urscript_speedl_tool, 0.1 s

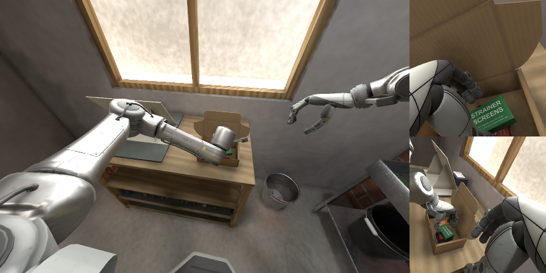R 336 303 382, -29 96 -5, -58 -14 80, 42, tips 14 21 134, 25 79 135, 7 79 135, -11 80 132. L 100 546 492, 15 99 7, 15 5 -99, 55, tips 13 -16 134, 25 -87 136, 6 -86 136, -11 -87 131. Base. Head 10 43. Camera 1397, 0 68 73, 100 0 0

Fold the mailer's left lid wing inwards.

speedl(in_tool([0.000, 0.000, 0.000, 0.00, 0.00, 0.00]), a=5) # right
rq_move(152) # right
set_thumb([0.000, 0.000, 0.000]) # right
set_index([0.000, 0.000, 0.000]) # right
set_middle([0.000, 0.000, 0.000]) # right
set_ring([0.000, 0.000, 0.000]) # right
speedl(in_tool([-0.031, -0.005, -0.182, -0.01, 0.11, 0.00]), a=5) # left
rq_move(120) # left
set_thumb([0.000, 0.000, 0.000]) # left
set_index([0.000, 0.000, 0.000]) # left
set_middle([0.000, 0.000, 0.000]) # left
set_ring([0.000, 0.000, 0.000]) # left
set_base([0.000, 0.000, 0.00])
set_head([0.00, 0.00])
